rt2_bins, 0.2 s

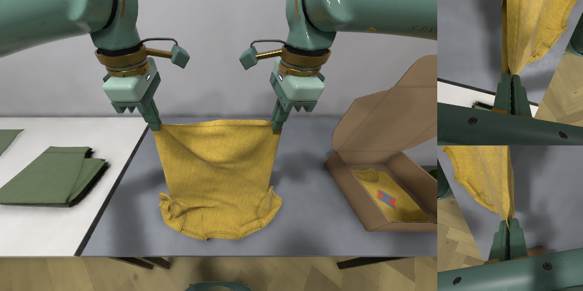R 439 -135 332, 9 -1 -100, 100 1 9, 3. L 435 145 334, 9 -1 -100, -100 -1 -9, 2. Base. Head 0 45. Camera 164 0 535, 71 0 -71, 0 -100 0

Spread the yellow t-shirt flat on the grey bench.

0 127 128 142 128 128 128 253 128 128 142 128 128 128 255 128 128 128 128 128
